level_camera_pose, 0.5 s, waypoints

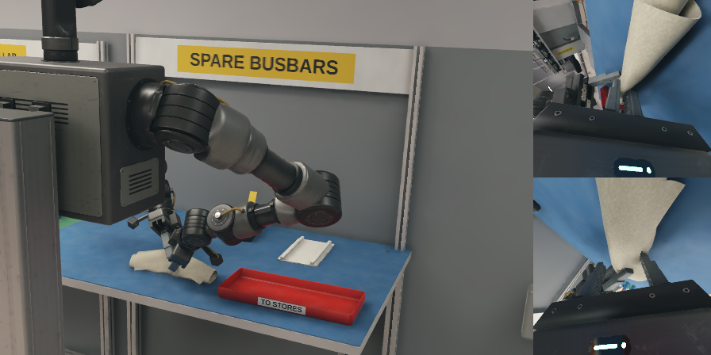R -213 584 1483, -33 63 70, -31 63 -71, 62. L -234 588 1496, 31 64 -71, 30 64 71, 9. Base. Camera 1514, 1 23 97, 100 -4 0
R447646621467563570469563429062 L441647624531564429530564571009 B500500500

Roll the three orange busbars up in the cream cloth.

R447647622471557577471571436027 L441647624529558424528571565005
